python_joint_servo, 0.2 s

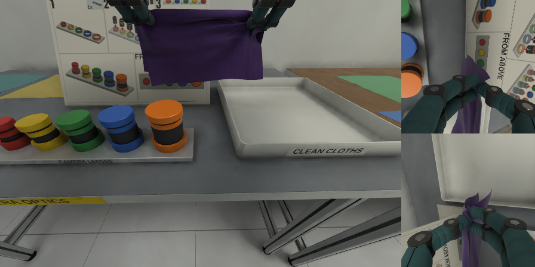R joints 95 54 -58 121 70 -98 -96, 484 -95 200, 43 1 -90, -90 -1 -43, 0, tips 0 -7 143, 12 9 146, -12 7 144. L joints 99 56 -64 123 -108 94 88, 474 95 197, 43 0 -90, 90 0 43, 0, tips 0 20 143, 12 7 143, -12 7 143. Torso joints 446. Base. Head 0 40. Camera 190 0 196, 77 0 -64, 0 -100 0
right.servo_j([1.650, 0.934, -1.010, 2.111, 1.217, -1.706, -1.681])
right.gripper.move(0.000)
right.move_thumb(0.000, -0.007, 0.143)
right.move_index(0.012, 0.009, 0.146)
right.move_middle(-0.012, 0.007, 0.144)
left.servo_j([1.730, 0.970, -1.114, 2.145, -1.882, 1.645, 1.531])
left.gripper.move(0.000)
left.move_thumb(0.000, 0.020, 0.143)
left.move_index(0.012, 0.007, 0.143)
left.move_middle(-0.012, 0.007, 0.143)
torso.move(0.446)
base.move(0.000, 0.000, 0.000)
head.move(0.001, 0.699)

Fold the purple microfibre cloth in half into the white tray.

right.move_thumb(0.000, 0.002, 0.139)
right.move_index(0.012, -0.001, 0.142)
right.move_middle(-0.012, 0.000, 0.141)
left.servo_j([1.730, 0.971, -1.114, 2.145, -1.882, 1.645, 1.531])
left.move_thumb(0.000, 0.013, 0.141)
left.move_index(0.012, 0.011, 0.141)
left.move_middle(-0.012, 0.011, 0.141)
base.move(-0.001, -0.031, 0.002)
